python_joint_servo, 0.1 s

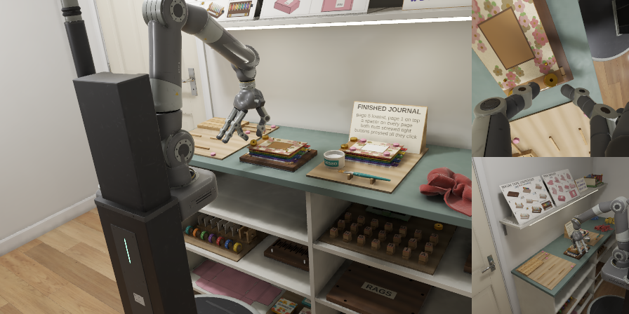R joints 4 4 3 122 -17 63 -171, 471 -4 926, 0 0 -100, -89 45 0, 34, tips 0 -29 176, 30 125 157, 0 28 178, -30 122 159. Torso joints 632. Base. Camera -722 -909 1435, 71 60 -37, 61 -79 -11
arm.servo_j([0.066, 0.072, 0.058, 2.123, -0.305, 1.103, -2.978])
arm.gripper.move(0.034)
arm.move_thumb(0.000, -0.029, 0.176)
arm.move_index(0.030, 0.125, 0.157)
arm.move_middle(0.000, 0.028, 0.178)
arm.move_ring(-0.030, 0.122, 0.159)
torso.move(0.632)
base.move(0.000, 0.000, 0.000)

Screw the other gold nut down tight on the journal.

arm.servo_j([0.066, 0.079, 0.058, 2.130, -0.300, 1.088, -2.974])
arm.move_thumb(0.000, -0.030, 0.176)
arm.move_index(0.030, 0.126, 0.156)
arm.move_ring(-0.030, 0.125, 0.157)
